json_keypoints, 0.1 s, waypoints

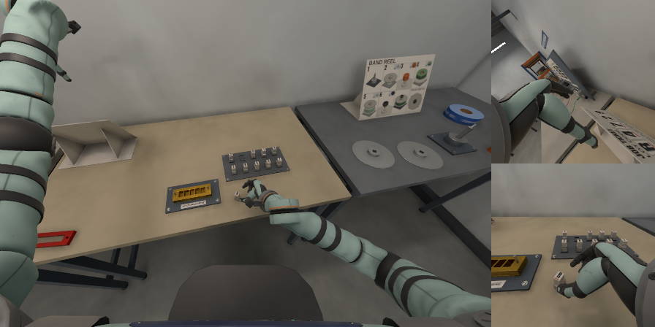R 398 10 914, 14 67 -73, 98 -21 0, 25, tips 13 13 104, 13 65 105, 5 36 62. L 614 580 1231, 19 29 -94, -6 -95 -31, 81, tips 13 10 103, 18 -89 104, 3 -89 105. Base. Head 0 47. Camera 107 1 1429, 64 0 -77, 0 -100 0
{"right": {"points": [381.1, -69.8, 1001.2, 376.2, 15.1, 913.6, 420.4, 5.7, 913.7], "thumb": [12.6, 13.0, 104.2], "index": [12.8, 65.4, 105.5], "middle": [4.8, 36.3, 61.8]}, "left": {"points": [591.5, 545.4, 1343.3, 611.2, 532.4, 1215.3, 616.9, 628.0, 1246.1], "thumb": [12.7, 10.3, 103.3], "index": [17.8, -89.0, 104.3], "middle": [3.4, -89.5, 105.3]}, "base": [0.0, 0.0, 0.000], "head": [0.002, 0.812]}

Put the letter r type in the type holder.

{"right": {"points": [380.3, -68.1, 999.6, 377.2, 16.6, 911.9, 419.7, 7.1, 912.0], "thumb": [12.6, 15.4, 104.2], "index": [12.8, 62.9, 105.5], "middle": [4.7, 36.4, 61.9]}, "left": {"points": [592.1, 545.2, 1343.2, 611.8, 532.4, 1215.3, 617.5, 628.0, 1246.1], "thumb": [12.7, 10.2, 103.3]}, "base": [0.7, -0.5, 0.000], "head": [0.013, 0.802]}
